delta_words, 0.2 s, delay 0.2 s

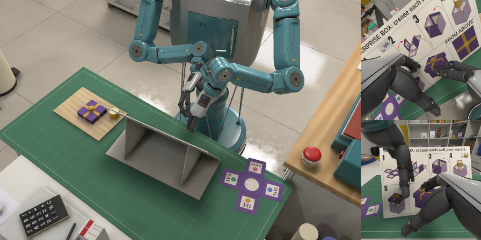R 66 1003 854, 32 72 -61, -81 -12 -57, 96, tips 15 -12 123, 21 106 124, 4 106 125. L 60 980 797, 0 95 30, 53 -26 81, 96, tips 15 12 123, 21 -106 124, 4 -106 125. Base. Camera 1916, 0 78 62, 100 1 0

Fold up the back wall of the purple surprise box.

R right 0t500500500i500500500m500500500 L right 0 tipaway 0 B520567620
